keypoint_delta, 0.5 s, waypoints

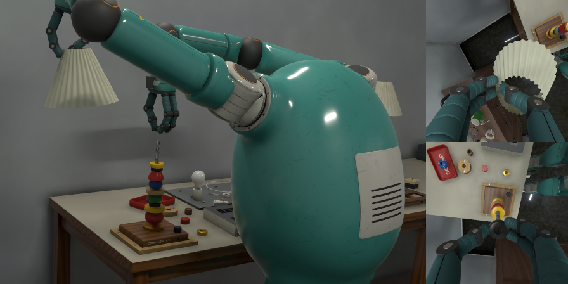R -123 289 1623, 0 100 0, 69 0 -72, 22, tips 0 -19 145, 12 19 146, -12 21 146. L -336 99 1444, -21 98 -3, 97 22 9, 0, tips 0 9 145, 12 -6 146, -12 -6 146. Base. Camera 601, 1 19 98, 100 -7 0

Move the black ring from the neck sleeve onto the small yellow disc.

R500521498509499491489499511t500508497i500494498m500493498 L501500500498499501498499501t500493497i500507497m500505498 B500500500
